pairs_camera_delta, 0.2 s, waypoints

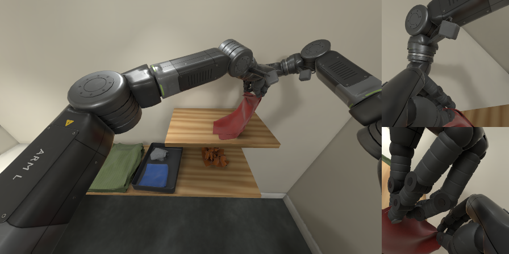R 258 -166 568, -24 52 82, -88 -46 4, 0, tips 17 45 123, 21 58 126, 4 53 125, -13 49 121, -28 51 109. L 261 -126 475, 32 52 79, -81 59 -6, 0, tips 14 -39 125, 22 -50 125, 4 -50 125, -12 -47 122, -27 -49 110. Base. Head 0 35. Camera 707, 0 -81 -58

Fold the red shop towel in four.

R: position x=+1 y=-22 z=-15 rotation rx=+1.4 ry=+0.0 rz=+2.5 thumb thumb_x=+0 thumb_y=+15 thumb_z=-6 index index_x=-1 index_y=-13 index_z=-5 middle middle_x=+0 middle_y=-4 middle_z=-2 ring ring_x=+0 ring_y=+0 ring_z=+0 little little_x=+0 little_y=+0 little_z=+0 | L: position x=+0 y=-23 z=-15 rotation rx=+0.4 ry=+0.1 rz=-1.1 thumb thumb_x=+3 thumb_y=-22 thumb_z=-8 index index_x=-2 index_y=+12 index_z=-5 middle middle_x=+1 middle_y=+6 middle_z=-2 little little_x=+0 little_y=+0 little_z=+0 | base forward=+0 left=+0 turn_left=+0.0
